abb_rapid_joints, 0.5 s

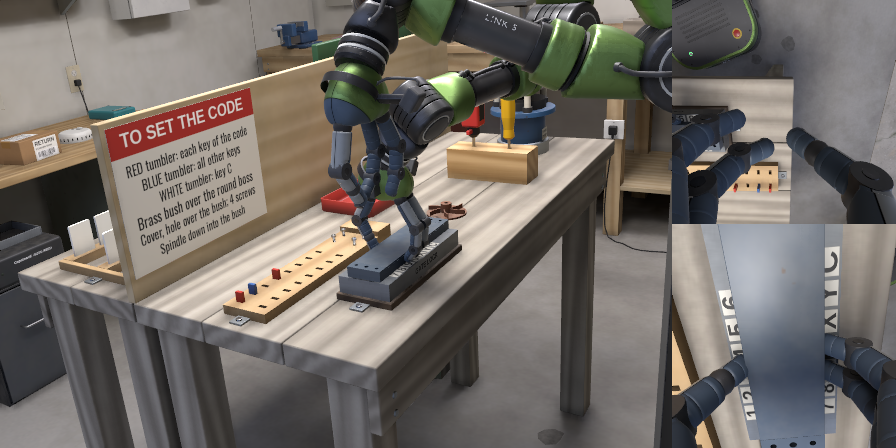R joints -52 2 84 -38 -77 -102, 383 58 56, -3 -1 -100, -93 35 2, 51, tips 0 -33 144, 12 35 146, -12 34 147. L joints 4 -17 131 -34 -91 -128, 367 304 232, 0 0 -100, 44 90 0, 20, tips 0 11 145, 12 -38 147, -12 -15 147. Torso joints 776. Base. Camera 197 1098 490, 24 -91 -34, -97 -22 -10
T_ROB_R: MoveAbsJ [-51.6,2.1,83.7,-38.1,-76.6,-102.0], vmax, fine, tool0;
T_ROB_R: g_MoveTo 50.6;
T_ROB_R: Set_thumb [0.0,-33.2,144.2];
T_ROB_R: Set_index [11.5,34.6,146.3];
T_ROB_R: Set_middle [-11.5,34.5,146.6];
T_ROB_L: MoveAbsJ [4.1,-16.7,131.3,-33.7,-91.3,-128.1], vmax, fine, tool0;
T_ROB_L: g_MoveTo 19.8;
T_ROB_L: Set_thumb [0.0,10.7,145.3];
T_ROB_L: Set_index [11.5,-37.9,146.6];
T_ROB_L: Set_middle [-11.5,-14.5,146.6];
Set_torso [775.8];
Set_base [0.0,0.0,0.0];

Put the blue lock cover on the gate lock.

T_ROB_R: MoveAbsJ [-51.2,2.3,83.5,-37.5,-76.5,-102.5], vmax, fine, tool0;
T_ROB_R: g_MoveTo 60.2;
T_ROB_R: Set_thumb [0.0,-38.9,144.3];
T_ROB_R: Set_index [11.5,40.2,146.6];
T_ROB_R: Set_middle [-11.5,40.0,146.8];
T_ROB_L: MoveAbsJ [4.1,-16.7,131.2,-33.7,-91.3,-128.1], vmax, fine, tool0;
T_ROB_L: Set_thumb [0.0,11.3,145.5];
T_ROB_L: Set_index [11.5,-37.5,146.6];
T_ROB_L: Set_middle [-11.5,-14.4,146.6];
